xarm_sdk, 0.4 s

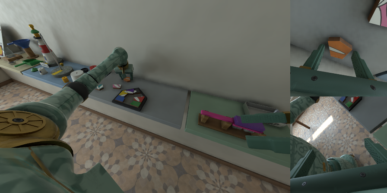R 434 -54 229, -19 80 -57, 92 -6 -39, 110. L 618 555 20, 31 21 -93, -57 82 0, 61. Camera 196 52 436, 57 46 -68, 62 -78 0
right.set_servo_cartesian([433.7, -53.5, 228.7, -145.2, -46.3, 59.7])
right.set_gripper_position(850)
left.set_servo_cartesian([618.2, 555.4, 20.0, -179.8, 21.7, -145.4])
left.set_gripper_position(469)

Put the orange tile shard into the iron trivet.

right.set_servo_cartesian([433.8, -53.7, 228.6, -145.2, -46.3, 59.7])
left.set_servo_cartesian([618.9, 555.5, 23.6, -179.9, 21.7, -145.4])
left.set_gripper_position(315)
